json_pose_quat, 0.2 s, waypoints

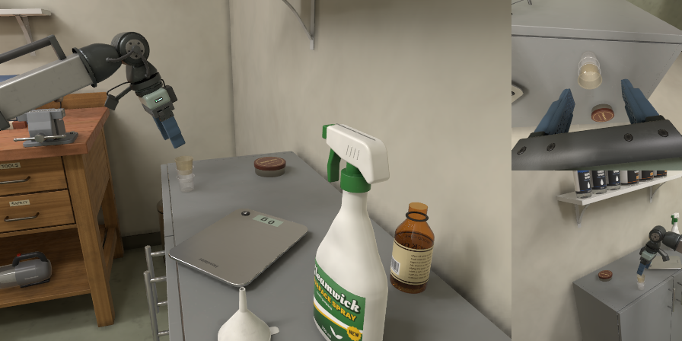R 803 276 138, 32 11 -94, -26 97 2, 70. Camera 787 -635 373, 22 91 -34, 97 -24 -2
{"arm": {"position": [0.803, 0.276, 0.138], "rotation": [0.167, -0.125, 0.977, 0.034], "gripper": 0.070}}

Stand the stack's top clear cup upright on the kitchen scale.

{"arm": {"position": [0.805, 0.264, 0.133], "rotation": [0.182, -0.165, 0.969, 0.032]}}
